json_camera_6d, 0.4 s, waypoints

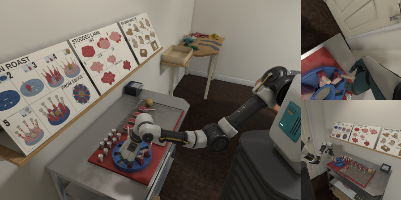R -106 273 958, -30 44 85, -36 77 -52, 17, tips 15 25 124, 16 69 125, 7 43 72, -10 39 63, -21 39 58. Base. Camera 884, 3 -84 -54
{"arm": {"position": [-0.106, 0.273, 0.958], "rotation": [0.885, 0.459, 0.072, -0.358, 0.773, -0.524], "gripper": 0.017, "thumb": [0.015, 0.025, 0.124], "index": [0.016, 0.069, 0.125], "middle": [0.007, 0.043, 0.072], "ring": [-0.010, 0.039, 0.063], "little": [-0.021, 0.039, 0.058]}, "base": [0.000, 0.000, 0.000]}

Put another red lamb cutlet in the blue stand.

{"arm": {"position": [-0.107, 0.264, 0.948], "rotation": [0.885, 0.459, 0.072, -0.358, 0.773, -0.524], "gripper": 0.016, "thumb": [0.015, 0.025, 0.124], "index": [0.015, 0.069, 0.125], "middle": [0.006, 0.043, 0.074], "ring": [-0.010, 0.040, 0.066], "little": [-0.021, 0.039, 0.059]}, "base": [0.000, 0.000, 0.000]}
